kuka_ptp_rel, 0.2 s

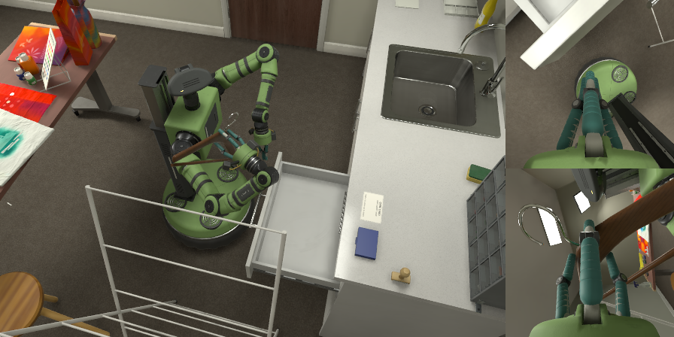R joints 82 45 -34 79 16 107 -136, 289 -256 537, -86 48 16, -3 27 -96, 63. L joints 124 24 -127 130 -95 37 -85, 378 6 85, 18 -33 -93, -20 -94 29, 2. Torso joints 471. Camera 671 -1089 1638, -18 54 -82, 96 26 -4

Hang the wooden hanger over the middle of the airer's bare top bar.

R: PTP_REL {A1 -0.46, A2 -1.72, A3 2.88, A4 0.25, A5 5.16, A6 -0.33, A7 -0.71}
R: GRIP(53.2)
L: PTP_REL {A1 0.02, A2 -0.03, A3 0.02, A4 0.04, A5 -0.04, A6 0.02, A7 0.09}
L: GRIP(0.3)
